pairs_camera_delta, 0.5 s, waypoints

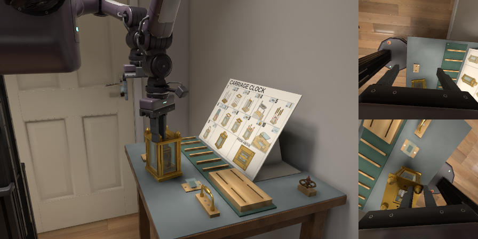R -61 51 758, 0 96 28, -53 24 -81, 24. L -153 -91 984, 0 96 28, 95 -9 31, 91. Base. Camera 411, 0 -96 -28

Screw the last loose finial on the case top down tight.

R: position x=+0 y=+0 z=+0 rotation rx=-0.2 ry=-41.0 rz=-12.0 | L: position x=+0 y=+0 z=+0 | base forward=+0 left=+0 turn_left=+0.0
